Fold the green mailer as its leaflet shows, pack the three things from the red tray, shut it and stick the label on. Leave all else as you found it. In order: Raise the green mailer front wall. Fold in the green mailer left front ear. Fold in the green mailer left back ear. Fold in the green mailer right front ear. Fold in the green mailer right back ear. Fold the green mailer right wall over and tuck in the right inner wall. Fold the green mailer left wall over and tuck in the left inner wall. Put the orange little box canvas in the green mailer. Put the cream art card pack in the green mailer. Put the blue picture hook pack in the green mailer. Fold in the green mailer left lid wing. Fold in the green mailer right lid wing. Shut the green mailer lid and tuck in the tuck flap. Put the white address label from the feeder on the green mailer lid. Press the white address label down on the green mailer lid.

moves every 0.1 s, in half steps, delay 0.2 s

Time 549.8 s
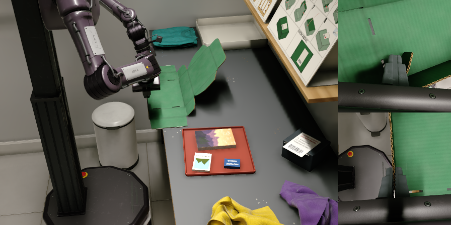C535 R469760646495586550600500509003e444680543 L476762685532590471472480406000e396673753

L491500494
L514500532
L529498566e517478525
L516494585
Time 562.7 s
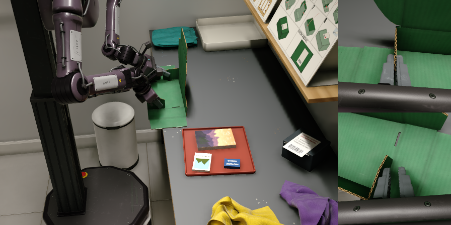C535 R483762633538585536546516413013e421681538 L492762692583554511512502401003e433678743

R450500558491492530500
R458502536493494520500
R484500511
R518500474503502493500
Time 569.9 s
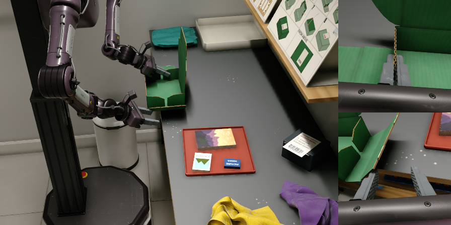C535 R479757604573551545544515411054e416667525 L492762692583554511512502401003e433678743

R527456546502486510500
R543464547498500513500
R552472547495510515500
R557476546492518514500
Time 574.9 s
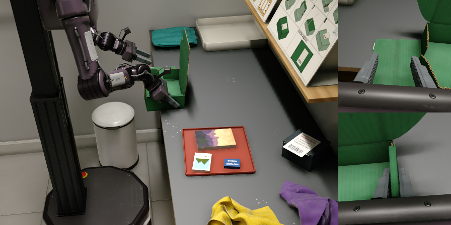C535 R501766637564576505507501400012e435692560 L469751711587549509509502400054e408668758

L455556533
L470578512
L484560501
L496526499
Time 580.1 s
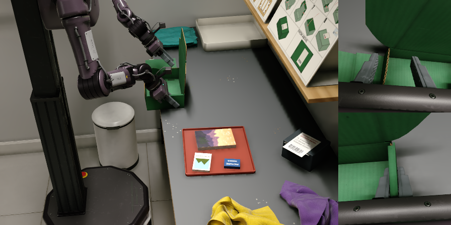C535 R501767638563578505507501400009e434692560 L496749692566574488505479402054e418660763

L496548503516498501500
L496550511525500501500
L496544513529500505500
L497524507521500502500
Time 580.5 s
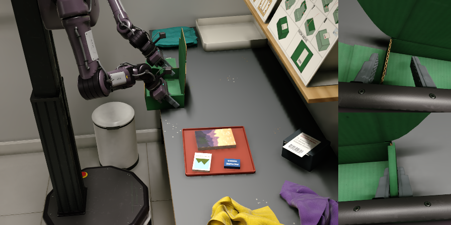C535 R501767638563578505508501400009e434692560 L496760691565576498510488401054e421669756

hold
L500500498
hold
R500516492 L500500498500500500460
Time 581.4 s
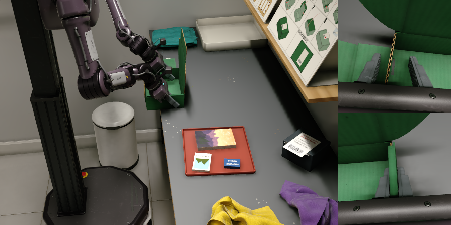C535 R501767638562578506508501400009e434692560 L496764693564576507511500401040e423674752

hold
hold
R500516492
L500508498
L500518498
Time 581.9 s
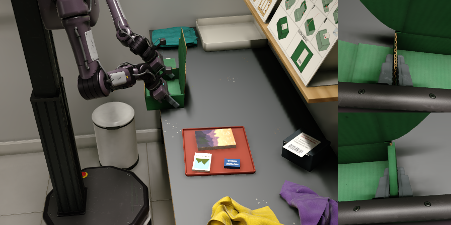C535 R501767638562578505508501400009e434692560 L496765693564576507511500401006e423674752

L498520498
L497518496
L499512496
hold
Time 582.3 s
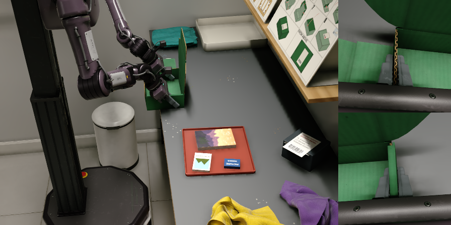C535 R501767638562578505508501400009e434692560 L496768693564576507511500401006e423675750

hold
L499512496
L499516496e507502497
hold
hold
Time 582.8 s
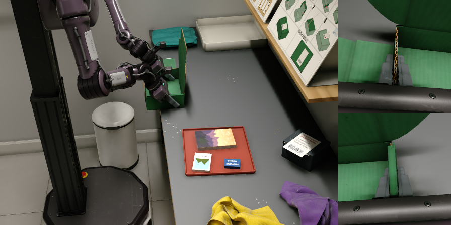C535 R501767638562578505508501400009e434692560 L496768693565576507511500401006e423675750

hold
L500522498
L500526498
hold
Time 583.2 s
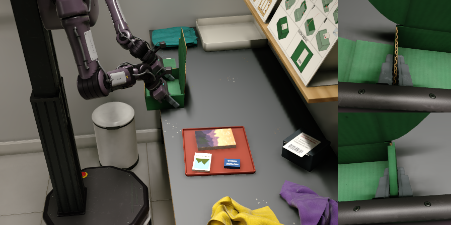C535 R501767638562578505508501400009e434692560 L496768693565576507511500401006e424675750

hold
hold
L500532498
L500536498
L500536498501502504500
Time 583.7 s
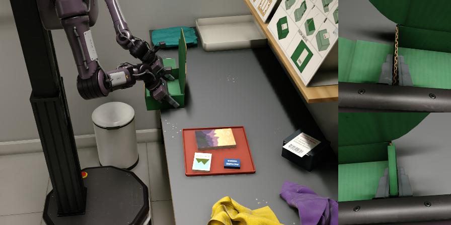C535 R501767638562578505508501400009e434692561 L496768693565575507511500401006e424675750

hold
hold
L493500497501502504540
L489462496501502504540
L485422497498500500540
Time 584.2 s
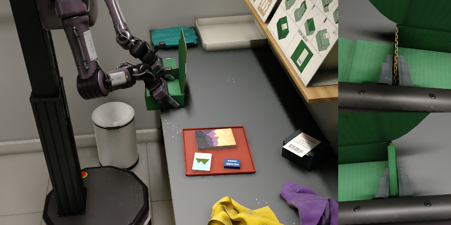C535 R501767638562578505508501400009e434692561 L496768693565575507511500401006e424675750

L478404502498500498540e487454541
L459418520498502490531e479450543
L444438537499504482500
L431466554498506476500
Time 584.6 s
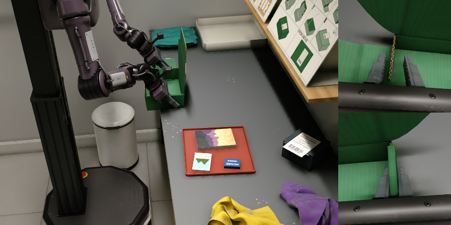C535 R501767638562578506508501400009e434692560 L492755693564576506510500401037e421669756

L427484565498508470500
L423492567498508466500
L423496567498508468500
L426510563499508472500
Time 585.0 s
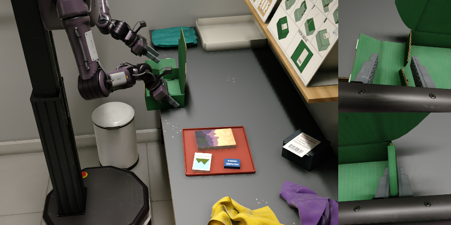C535 R501767638562578506508501400009e434692560 L479746704576565501505496400054e412659764

L435530555500506476500
L453554541499504486500
L466574527499502494500
L475580521
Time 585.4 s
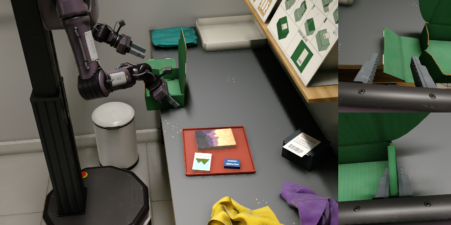C535 R501767638562578506508501400009e434692560 L463749718588547496498494400054e405658764

L479576518
L488546512
L494514503
hold
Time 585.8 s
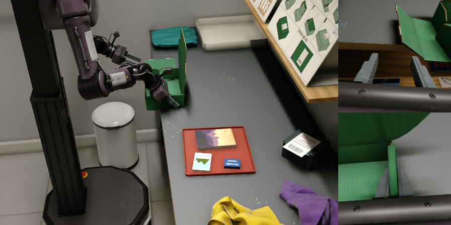C535 R501767638562578506508501400009e434692560 L457765724590544494497493400054e403669757

L500500498
L499494496500500502460
L497468484502504510460
L494442471501510518460
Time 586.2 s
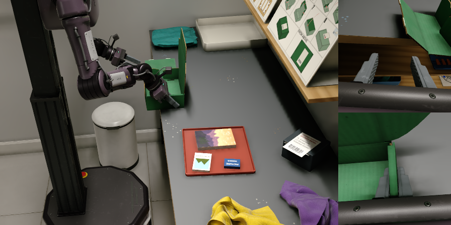C535 R501767638562578506508501400009e434692560 L456767725589544494497493400054e402670756

L500436459500514524500
L512446455499518529460
L522464453500520531500
L530482452500520531500
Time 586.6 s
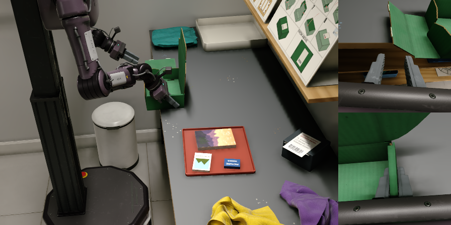C535 R501767638562578506508501400009e434692560 L456757719583555490492493401026e404657765

L534490453500518531500
L534494455500518533500
L539504456500520533500
L541516460499518529500
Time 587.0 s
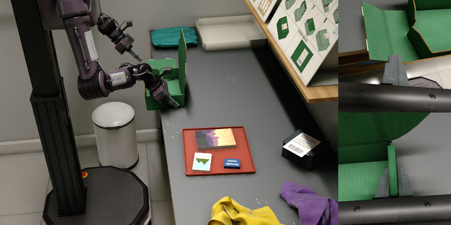C535 R501767638562578506508501400009e434692560 L462752709565573479480490403000e407643770

L540534472501510518500
L537548483501504508500
L532536474499502506500
L527514460499502506500
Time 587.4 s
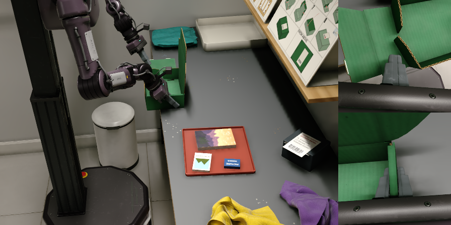C535 R501767638562578506508501400009e434692560 L470756701547584473471486405000e412645770

L518504454500502510500
L510504455499502516500
L504504458501504518500
L499502464501504518500
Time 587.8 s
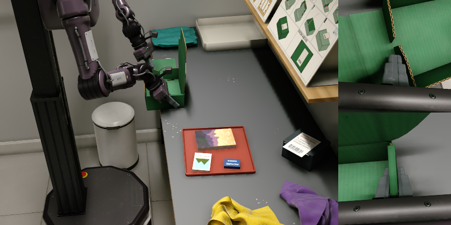C535 R501767638562578506508501400009e434692560 L476761694542586472470484406000e418653766

L493500465501504518500
L487500466503504518500e534516484
L484500468503504518500
L478502470501504518500
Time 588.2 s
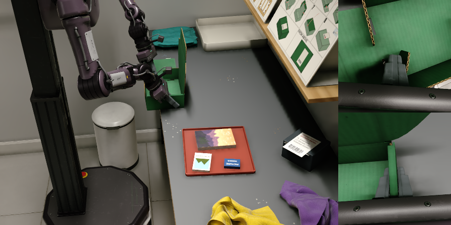C535 R501767638562578506508501400009e434692560 L476762686529592472470481406000e424658763

L468502469501504518500
L464500472501504516500
L479500484502502510500
hold
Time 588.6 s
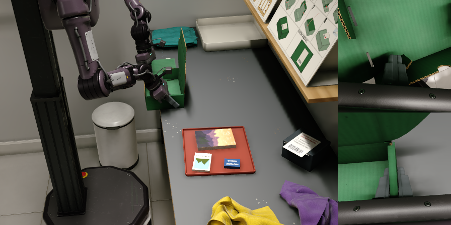C535 R501767638562578506508501400009e434692560 L471762680515595473470478407000e430661759

hold
L499498496
L515498505499500494500
L532498516498498488500
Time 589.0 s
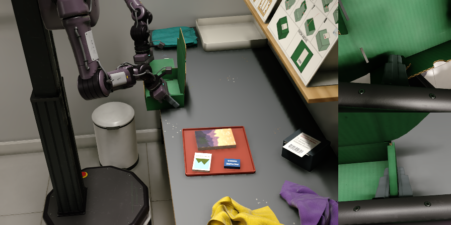C535 R501767638562578507510501400009e434692559 L469762678511596474471478407000e431662758

L532498529497496484500
L525498534499496484500
L515498536499496484500
L509498535499496484500
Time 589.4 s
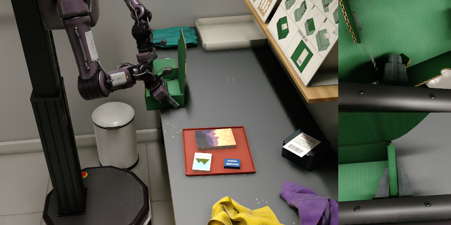C535 R501767638562578506508501400009e434692560 L475762683520594473470479407000e429660760

L503498536499496484500
L499496539497498484500
L493494540497498484500
L485492539499498486500
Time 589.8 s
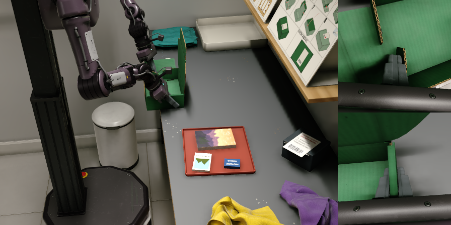C535 R501767638562578506508501400009e434692560 L477761691532591472471482406000e423655764

L474476535500498490500
L468462526
L478472512
hold
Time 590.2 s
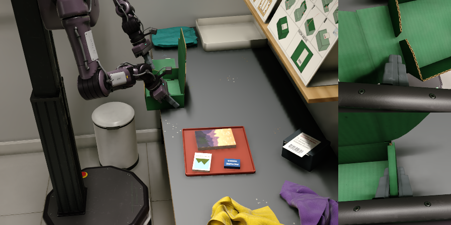C535 R501767638562578506508501400009e434692560 L473757700540587472470483406000e415648768

hold
hold
hold
hold
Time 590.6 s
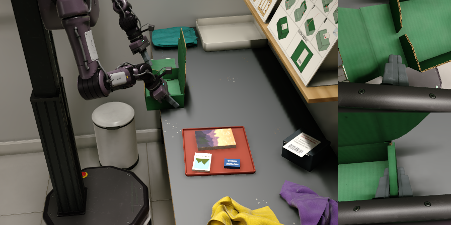C535 R501767638562578506508501400009e434692560 L471755701540587472470483406000e413644770

L498498498
L495498497
hold
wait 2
L475490517502492487540
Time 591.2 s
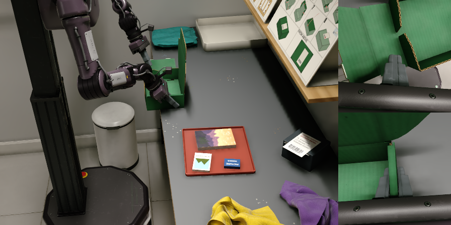C535 R501767638562578506508501400009e434692560 L470755701540587472470483406000e413644770

L450482536501484473540
L446488547502480467540
L458502549504480465540
L469516551504480467538
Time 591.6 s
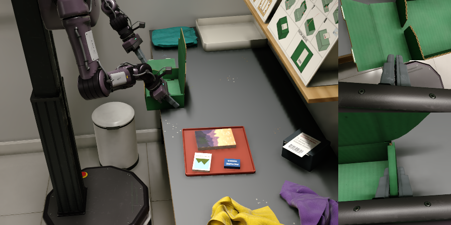C535 R501767638562578506508501400009e434692560 L464753706553581476476487404009e409640771

L473524550504480467500
L475528550504480467500e493572473
L478530547504480467500e491578465
L493540540503484471500e490580459
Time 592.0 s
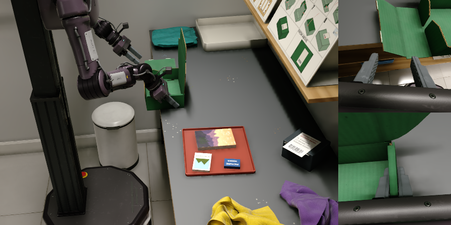C535 R501767638562578506508501400009e434692560 L457757718574566487488493401054e405648769

L508548533504486477500e494574456
L532540520502492487500
L549530509
L556516506
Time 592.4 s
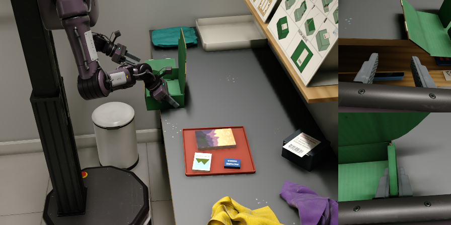C535 R501767638562578506508501400009e434692560 L457766727587550497498496400054e403664760

L551502503
L533488494496510503500
L517476485493522505500
L509472484491530508500
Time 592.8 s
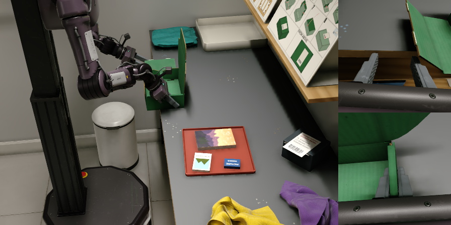C535 R501767638562578506508501400009e434692560 L468768727587549496497496400054e406667759

L512472486489534508500
L515470483487536507500
L518464476489536506500
L523460473492528510500
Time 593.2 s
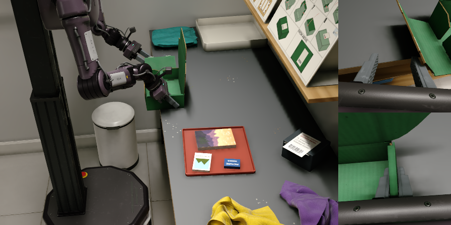C535 R501767638562578506508501400009e434692560 L471763725580553473475488404054e409657765

L529458472494518511500
L533460471498506513500
L537464471503494516500
L541466468505488515500
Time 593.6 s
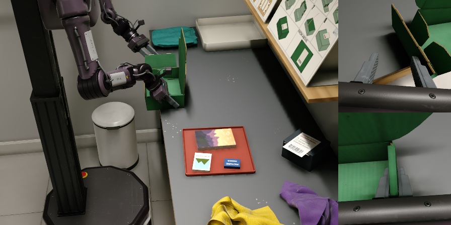C535 R501767638562578506507501400009e434692560 L477754719570556456460480411054e410646769

L540468466505484513500
L538474462505480513500
L534478455504476511500
L529484450502476510500
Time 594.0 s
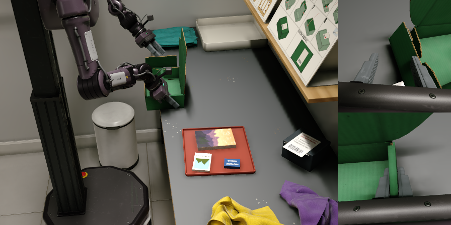C535 R501767637562578505507501400009e434692560 L485747712567565465471479406054e411641771

L527488446502478510500e531530490
L522496445502480510500
L520504445501482508500
L518518454499482506500
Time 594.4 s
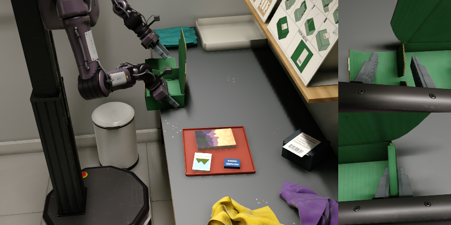C535 R501767638562578505508501400009e434692560 L492744701566571478489480403054e415645769

L516530464499480504500
L511536473500482502500
L504540479502488502500
L498546490509494502500
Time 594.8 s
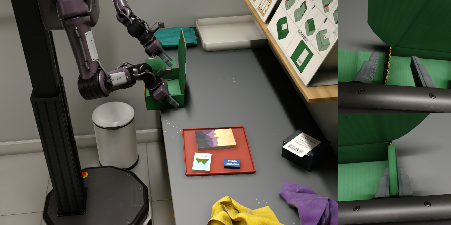C535 R501767638562578505508501400009e434692560 L495749692566574487504479402054e422656764

L496548503517498503500
L496548511525500503500
L496544513529500503500e525530469
L498526509521500502500
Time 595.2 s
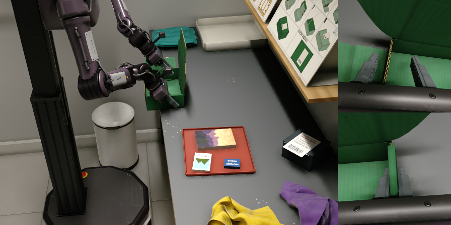C535 R501767638562578505508501400009e434692560 L495760692565576497509488401054e426665758

hold
hold
hold
L487460498
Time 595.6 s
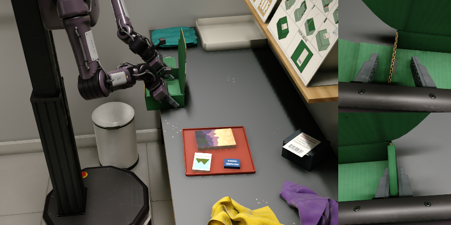C535 R501767638562578506508501400009e434692560 L495764693564577506509500400054e429669754

L473422499500500498500
L458416506501500494500
L446432514500500490500
L430464527501500484500
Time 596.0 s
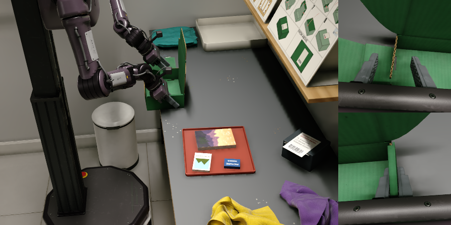C535 R501767638562578506508501400009e434692560 L491754694565576506509500400054e427666757

L416494540503500475500
L409506548505500471500
L412512549505500471500
L421532545503500473500e438530483
